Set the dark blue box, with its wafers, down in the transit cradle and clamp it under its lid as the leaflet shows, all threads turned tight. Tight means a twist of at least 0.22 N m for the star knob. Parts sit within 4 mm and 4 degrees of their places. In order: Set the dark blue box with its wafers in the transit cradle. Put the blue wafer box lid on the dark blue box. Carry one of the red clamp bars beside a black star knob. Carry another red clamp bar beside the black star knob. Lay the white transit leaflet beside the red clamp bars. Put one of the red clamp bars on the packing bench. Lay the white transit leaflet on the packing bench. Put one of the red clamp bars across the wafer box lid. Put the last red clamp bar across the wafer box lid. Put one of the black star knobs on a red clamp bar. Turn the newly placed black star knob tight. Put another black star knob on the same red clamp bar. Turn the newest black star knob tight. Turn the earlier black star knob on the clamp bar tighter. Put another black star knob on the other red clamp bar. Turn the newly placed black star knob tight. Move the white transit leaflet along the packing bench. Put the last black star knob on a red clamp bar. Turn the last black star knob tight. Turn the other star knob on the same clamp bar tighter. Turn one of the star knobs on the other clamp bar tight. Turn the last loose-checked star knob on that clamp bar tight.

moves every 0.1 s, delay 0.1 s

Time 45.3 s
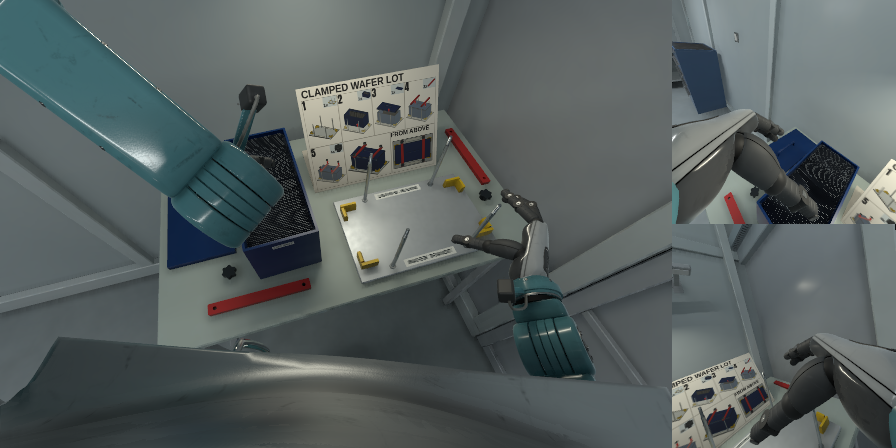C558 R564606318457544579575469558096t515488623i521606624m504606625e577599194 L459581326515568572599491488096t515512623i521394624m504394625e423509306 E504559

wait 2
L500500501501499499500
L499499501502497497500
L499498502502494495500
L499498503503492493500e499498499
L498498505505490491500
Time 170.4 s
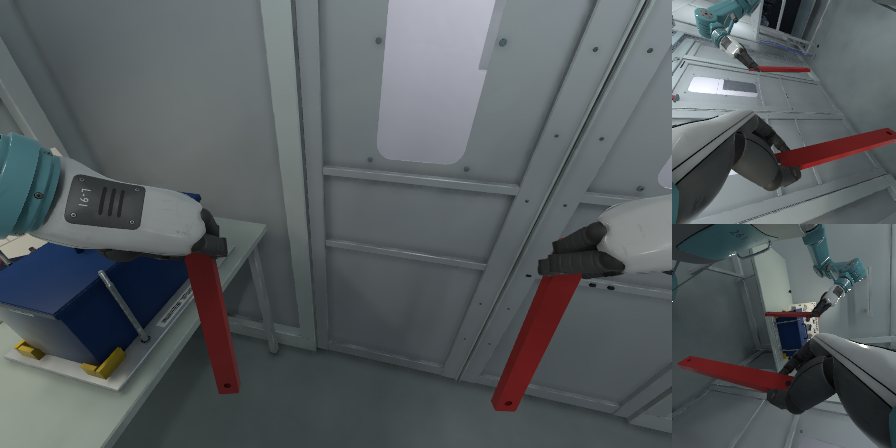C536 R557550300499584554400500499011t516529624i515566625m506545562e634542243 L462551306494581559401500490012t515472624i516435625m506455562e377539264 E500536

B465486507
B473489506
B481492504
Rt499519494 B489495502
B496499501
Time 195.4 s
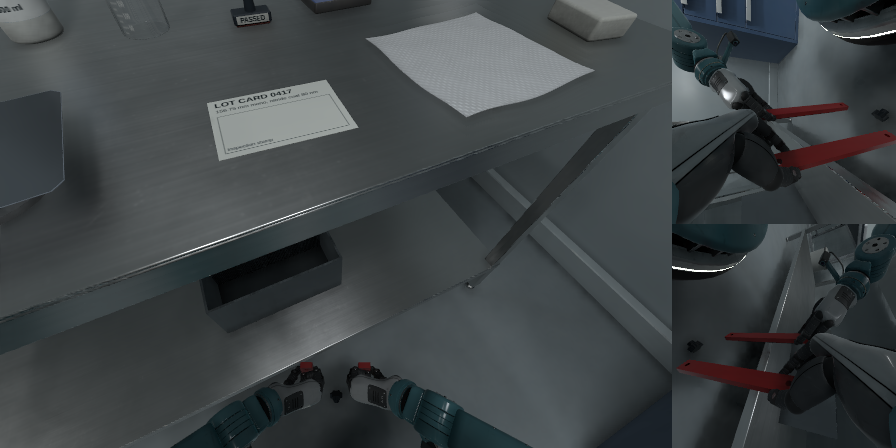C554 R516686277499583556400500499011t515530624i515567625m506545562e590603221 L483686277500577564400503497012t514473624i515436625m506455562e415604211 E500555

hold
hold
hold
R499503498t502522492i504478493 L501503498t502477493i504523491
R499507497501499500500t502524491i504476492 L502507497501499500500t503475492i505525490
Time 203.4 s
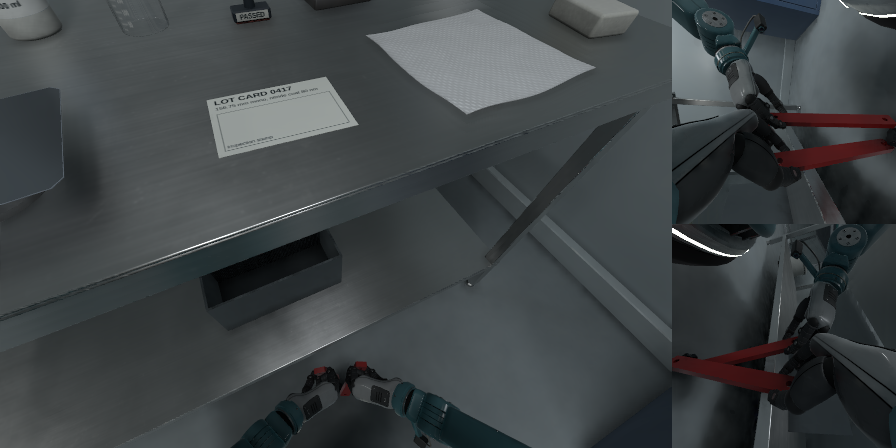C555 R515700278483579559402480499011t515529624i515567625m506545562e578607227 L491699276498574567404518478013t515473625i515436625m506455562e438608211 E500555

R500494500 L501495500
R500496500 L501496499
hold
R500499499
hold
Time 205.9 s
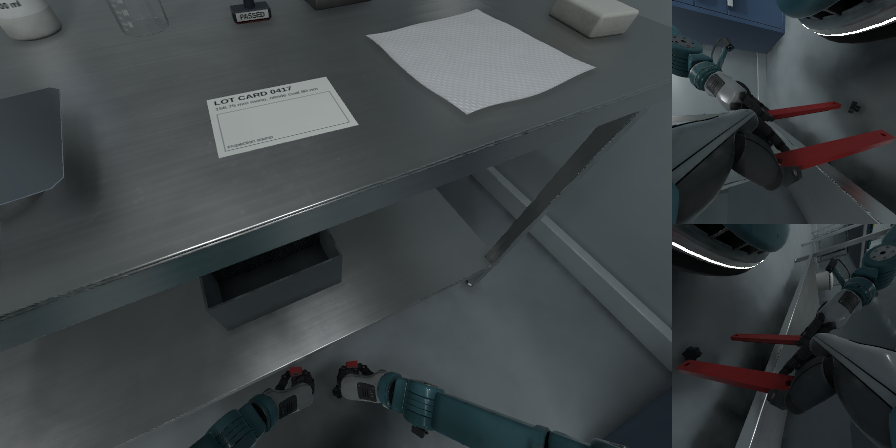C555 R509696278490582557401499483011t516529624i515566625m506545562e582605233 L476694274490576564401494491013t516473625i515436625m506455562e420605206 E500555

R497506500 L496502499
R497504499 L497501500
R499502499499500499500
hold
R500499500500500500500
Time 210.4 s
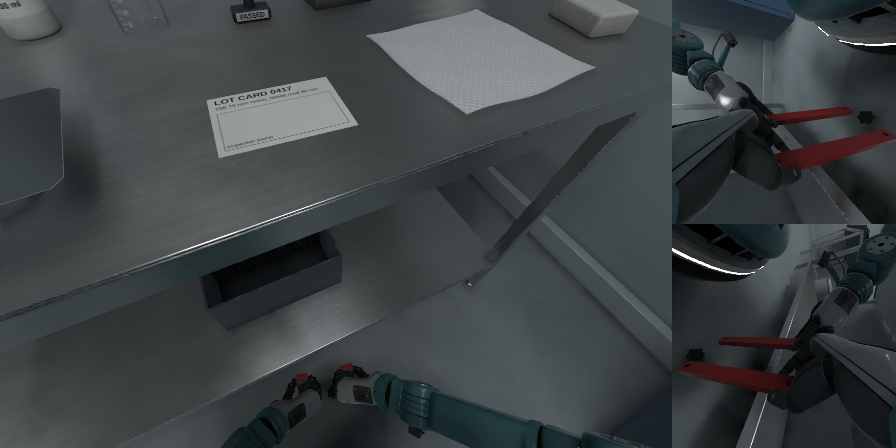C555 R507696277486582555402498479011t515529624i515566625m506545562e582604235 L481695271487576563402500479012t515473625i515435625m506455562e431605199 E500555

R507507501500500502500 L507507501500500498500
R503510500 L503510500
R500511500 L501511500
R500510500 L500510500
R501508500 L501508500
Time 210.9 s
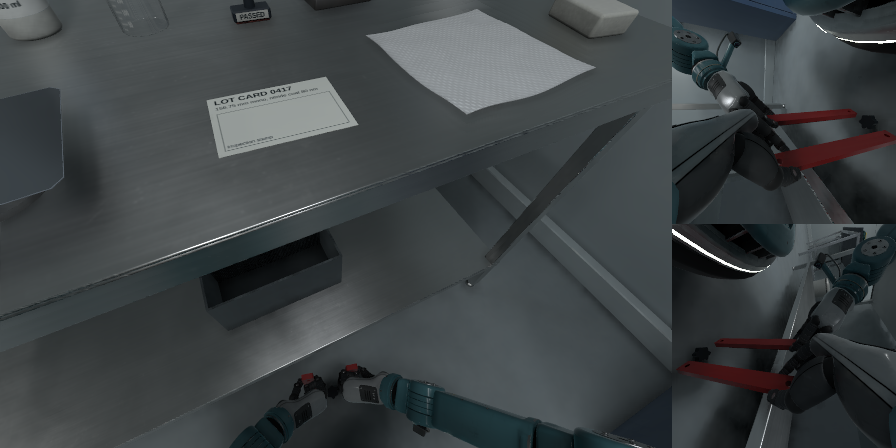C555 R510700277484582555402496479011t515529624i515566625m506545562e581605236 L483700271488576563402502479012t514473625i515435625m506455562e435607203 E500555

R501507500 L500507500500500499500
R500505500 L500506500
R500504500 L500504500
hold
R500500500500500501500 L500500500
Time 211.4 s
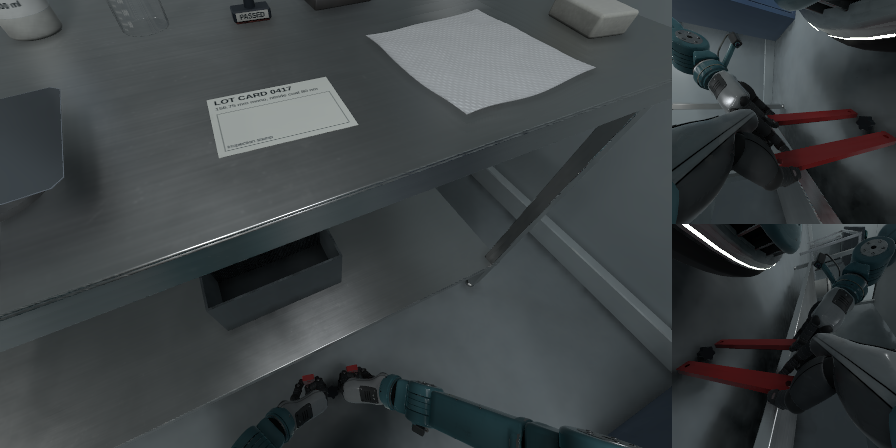C555 R510704277484582555402496479011t515529624i515566625m506545562e577606237 L483704271489576563402503479012t514473625i515435625m506455562e437608207 E500555

hold
hold
R499499499 L500500500500499499500
R498499499500500501500 L501500499
L501500499501499498500
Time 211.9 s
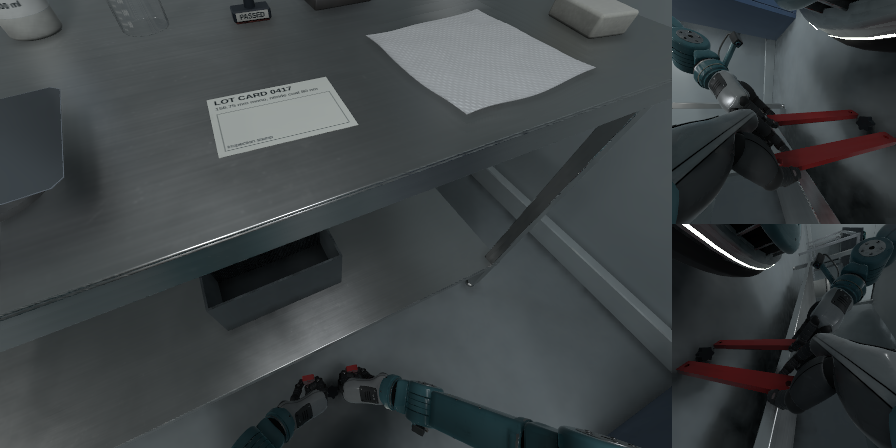C555 R510703277483582555402494479011t515529624i515566625m506545562e576606236 L483704271489577563403504478012t514473625i515435625m506455562e437608207 E500555

R499499499500500502500 L501500499501499498500
R498499499t500516495 L502499500500499498500
R498500499500500502500 L503499500500499498500
R497500499 L503500500500499498500
R497500498499500501500 L503500500500499498500
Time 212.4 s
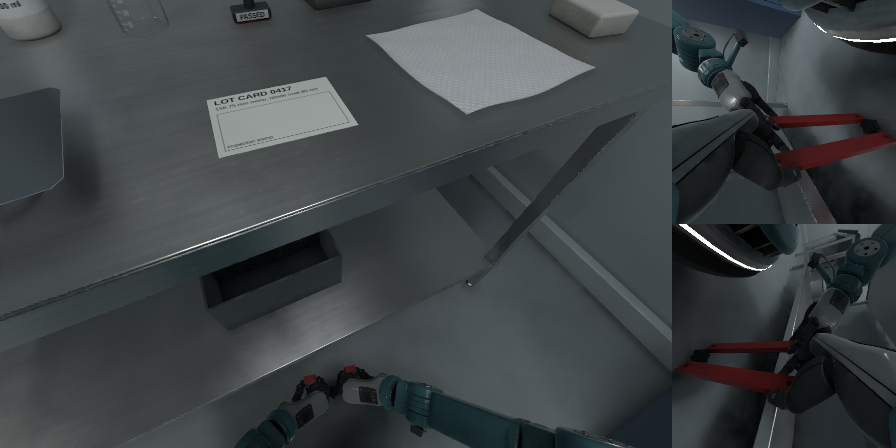C555 R509703277481581555403492479011t515529624i515566625m506545562e576606236 L484704271490576564403507476012t514473625i515435625m506455562e438608207 E500555

R498499499499501502500
R499499500 L501500500501499498500
R499499500500502502500 L500500500501499498500
R499499500500502502500 L500499500500498498500
R500500499499502502500 L500499499500498498500
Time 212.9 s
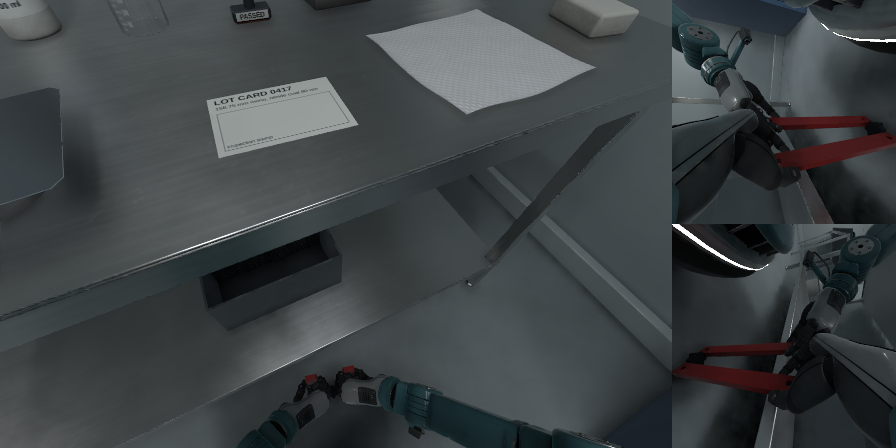C555 R508703276480581555402489481011t514529624i515566625m506545562e575606236 L485704271492576564404511475012t514473625i515435625m506455562e439608208 E500555

R500500500499501502500 L501499499500498497500
R500499500500501503500
R500499500500501502500 L501499500501499498500
hold
L500500500
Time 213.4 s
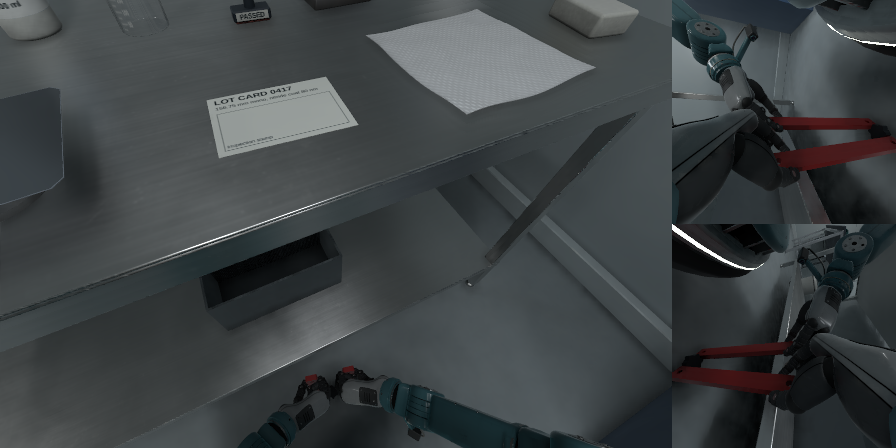C555 R508703276479581555402485484011t513529624i515566625m506545562e574607235 L485704271493576565405515472012t513472624i515435625m506455562e439608208 E500555

R500499500500500501500 Lt504482495
hold
Rt504516495
hold
hold
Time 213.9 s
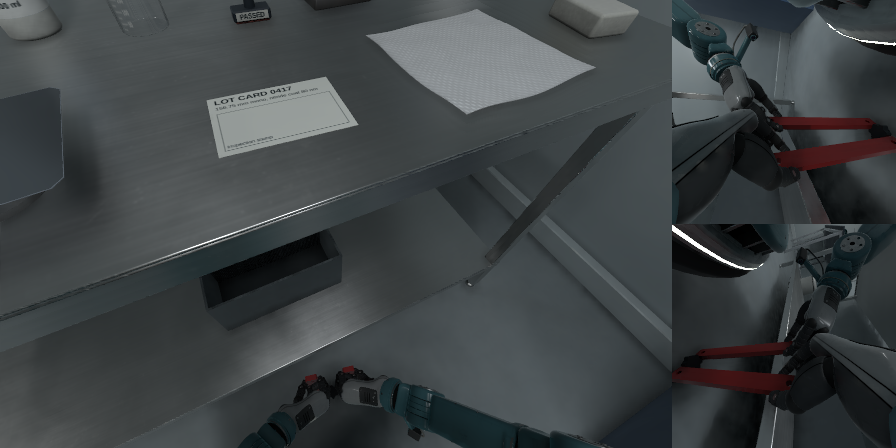C555 R508703276478581555403485484011t514529624i515566625m506545562e574607235 L485704271493576565405515472012t513472624i515435625m506455562e440608208 E500555

R500500500500501501500 L500499500500500499500
R500500500500503502500 L500499501500500498500
R500499499499503502500 L500499501500500497500
R500499499499503502500
R500499499499503502500 L500500501501500498500
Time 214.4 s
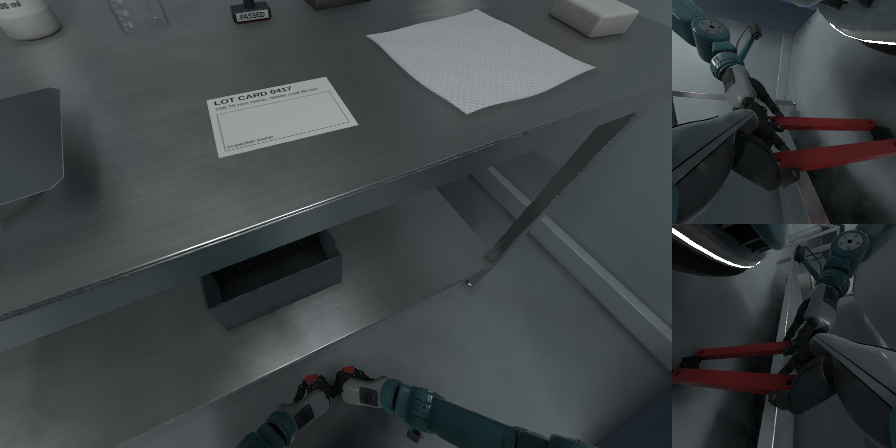C555 R508703276478581555402483487011t513529624i515566625m506545562e573607234 L485704271495576564406517472012t513472624i515435625m506455562e439608209 E500555

R499500498500504503500
R499499499500504503500
R500499499500503502500 Lt506482495i502516495
R500499499500503502500 L501499500500500499500
R500500499499503503500t505516495
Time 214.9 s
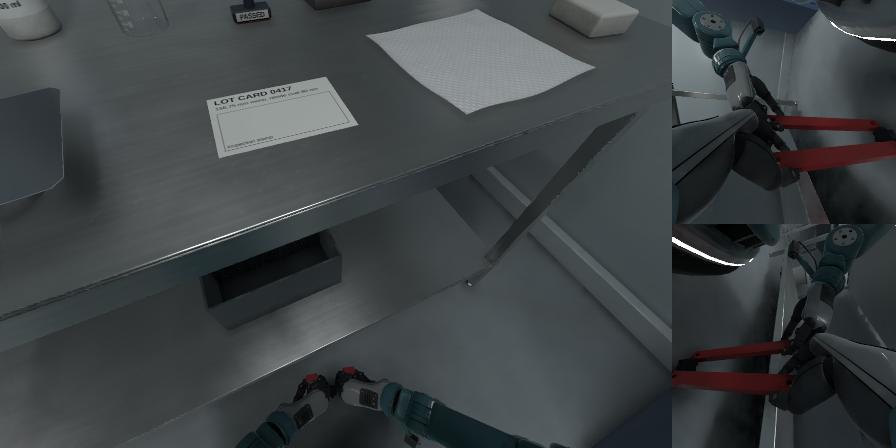C555 R508703276479580556402479494011t513529624i515566625m506545562e572608231 L486704272496576565406518472012t513472624i515435625m506455562e439608210 E500555

R500499499499503503500 L500499500
R500499500500503502500
R500499499500503502500
R500499499500503503500t506516496
R500498500500503502500 L500498500500501499500
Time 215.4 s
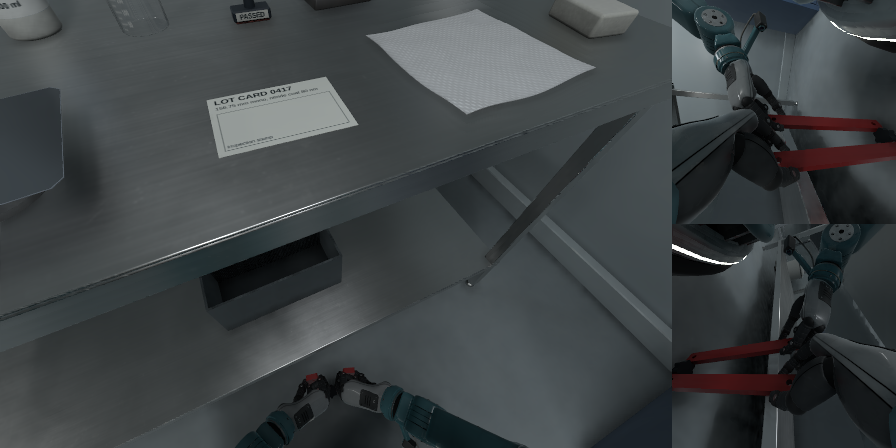C555 R508703275479580556403476498011t513529624i515566625m506545562e571608230 L486704272496576565406518472012t513472624i515435625m506455562e439608210 E500555

R500496501 L500496501
R500495501500502501500 L500495503500502499500
R500494501500502501500 L501495503500502500500
R500493501500502500500 L501493505500503500500
R500492502500503500500 L501492504500503499500t506482495i502516495
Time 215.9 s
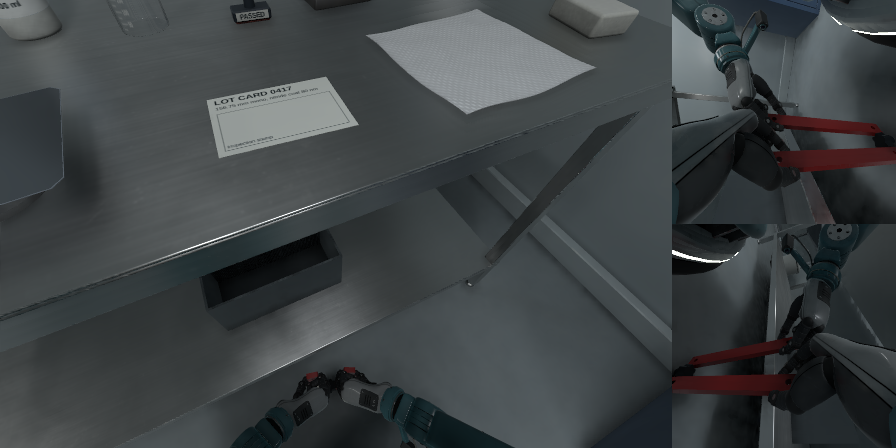C555 R508701276481580557403475502012t514529624i515566625m506545562e572608228 L486702273498576565405518475012t513472624i515435625m506455562e437608210 E500555

R500491503500503501500t506516495 L500491506500503499500
R500491503500503501500 L500491506500503499500
R500492503500503501500 L500492505500503499500
R500492502500503501500 L501493504500503499500
R500493501 L501494503
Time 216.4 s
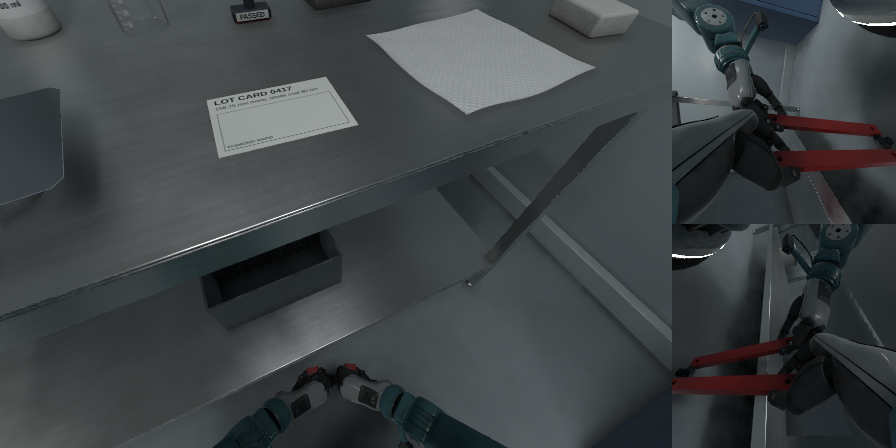C555 R508697278484580558403475508012t515529624i515566625m506545562e575608224 L486698276502576565404519480012t514472624i515435625m506455562e431608210 E500555

R500495501500502501500 L500495503500502499500
hold
L500498501
hold
hold
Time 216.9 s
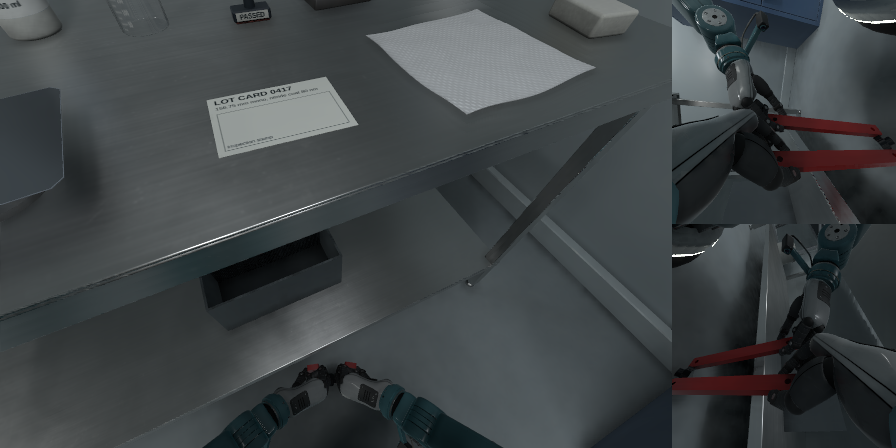C555 R508696278485580558404475510012t515529624i515566625m506545562e576607222 L486696277503576565403519483012t514472624i515435625m506455562e428608211 E500555

Lt507482495
hold
hold
R499499499
hold
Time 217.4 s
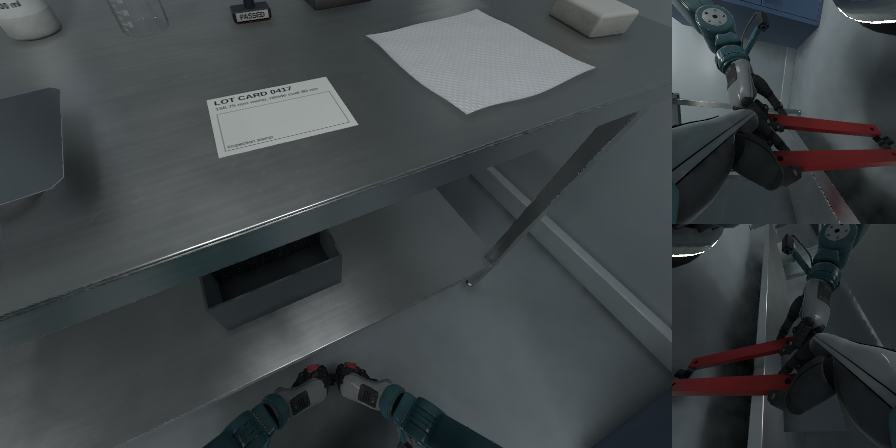C555 R508696278485580558404475510012t515529624i515566625m506545562e576607222 L486696277503576565403519483012t516472625i515435625m506455562e428607211 E500555

hold
R500499500 Lt503482495
hold
hold
L500499500500500500500
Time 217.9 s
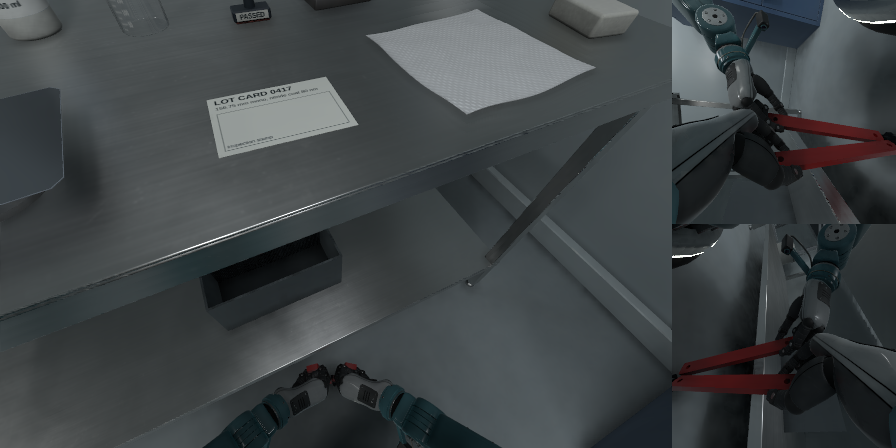C555 R508696278485580558404475510012t517529624i515566625m506545562e576607222 L486696277503576565403519483012t518472625i515435625m506455562e428608211 E500555

Lt501482495
R501499500500500500500 L500500500
R502499501500500499500 L500500502500502501500
R503499501500501498500 L500499504500504502500
R503500501500501498500 L500499504500505502500
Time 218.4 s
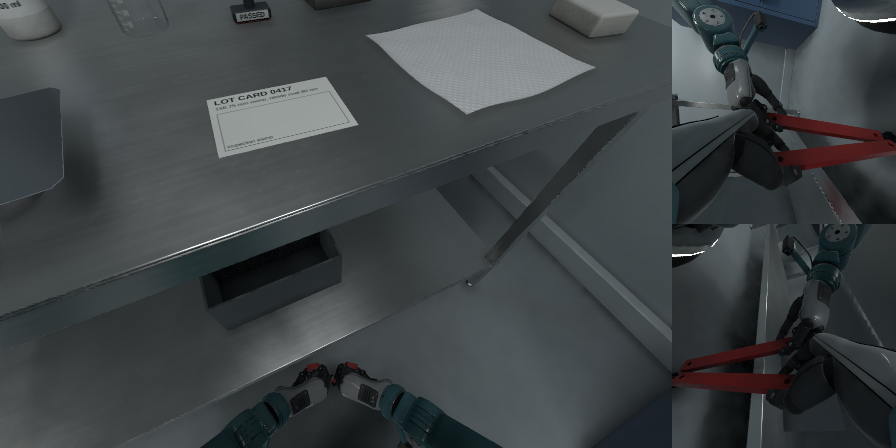C555 R509696278486580558404476510012t517529624i515566625m506545562e576607222 L486696277503576564403517484012t517472625i515435625m506455562e428608212 E500555

R503499501500501498500t501516496 L500499505500505502500
R504499502500501497500 L499499506500506503500
R505499502500501496500 L499499506500506503500
R505499502500501497500 L499500505500506503500
R505499502500502497500 L500500506500507503500t500483495
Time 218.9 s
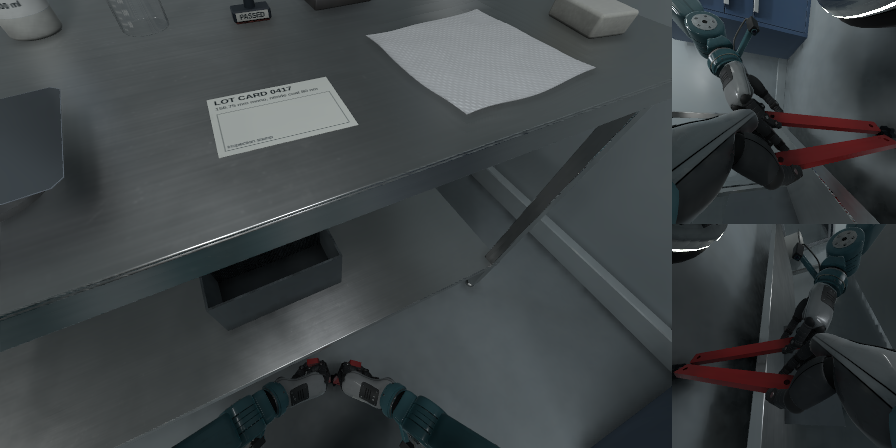C555 R511696279492581558402481512012t518529624i515566625m506545562e577607220 L486696281506577564401512495012t517472625i515435625m506455562e424607219 E500555

R505500502500502497500t499516495 L499499506500507503500
R504499502500502497500 L499499506500506503500
R504499502500501497500 L500499506500506503500
R504499501500501497500 L500500506500506503500
R504500502500501496500 L499500505500506503500t499483495
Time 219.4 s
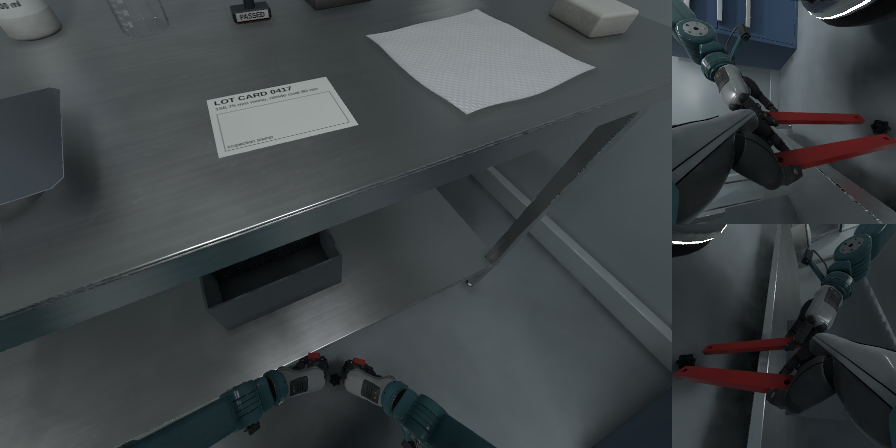C555 R514696280498581558402487515011t517529624i515566625m506545562e576607217 L486696284509577563400506507012t517472625i515435625m506455562e420606228 E500555

R503502501500501496500 L498502504500505504500
R503505501499500495500 L497505502500502505500
R503508499499500496500 L497507500500501504500
R501508500500500498500 L499509500
R499509500 L500509500
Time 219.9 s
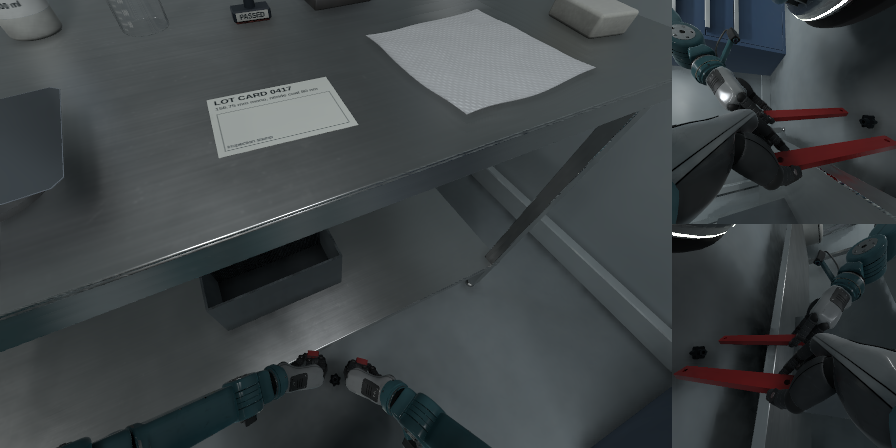C555 R515699280504582558401494515011t517529624i515566625m506545562e573608217 L485700285507578563401500512012t516472625i515435625m506455562e421606231 E500555

R499508501t499516495 L501508500
R499506500 L500506500
R499505499 L501504500
L500503500
R500501500 Lt498483495i503517495
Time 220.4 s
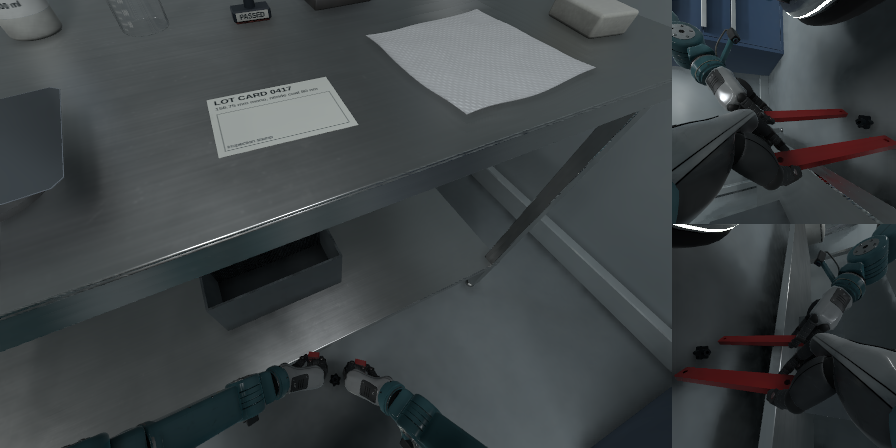C555 R515702281504581558401494515011t516529624i515566625m506545562e571608219 L485703285507578563401500512012t516472625i515435625m506455562e425606232 E500555

hold
hold
hold
R501500500500500501500
R501500499 L501500499500501499500
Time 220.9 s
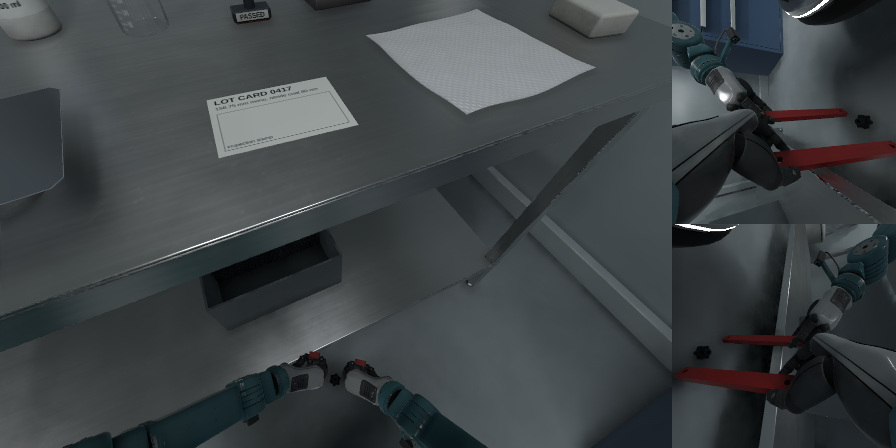C555 R515702281504581558401494515011t516529624i515566625m506545562e571608220 L485703285507578563401500512012t514472624i515434625m506455562e425606232 E500555

R501500498500500502500t499515495i503483495 L501500499500502498500
R500500498500500502500 L501500500500503498500
R501500498500500502500 L500499500500503498500
R500500498500500502500 L500499500
R500500498500500502500 L500500500499502499500
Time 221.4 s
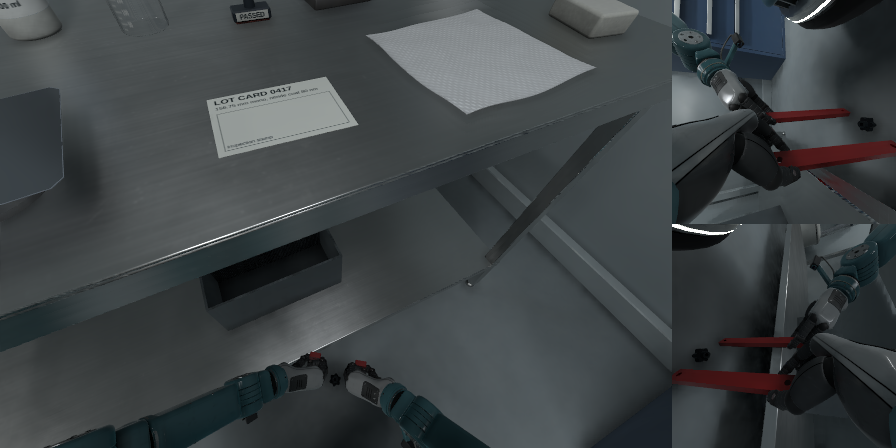C555 R515703280501582558402490515012t515528624i516566625m506545562e571608220 L485703285512577562401503516012t514472624i516434625m506455562e425606234 E500555

R500500499500500502500 L501500500499503498500
R500500498500500502500 L501500500500503498500
R500500498500500502500 L501500499500502498500t501484495
R501500498 L501500500500502498500
R501500499500501502500 L501500500500503498500
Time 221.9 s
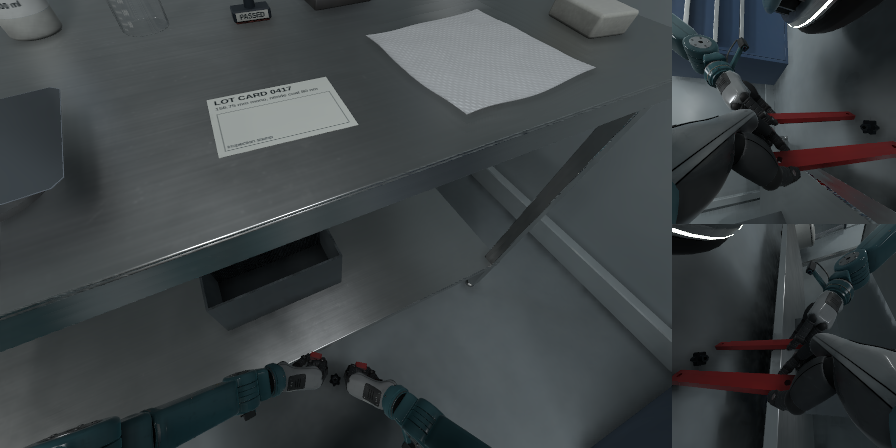C555 R515703279498582558402487515012t515528624i516566625m506545562e572608221 L486703284517577561402507520012t514472624i516435625m506455562e426606237 E500555

R500500498
R499500499501500502500 L501500500499502499500
R499500499 L502500500499502499500
R498500500500500501500 L503500499500502499500
R496500501 L504500498
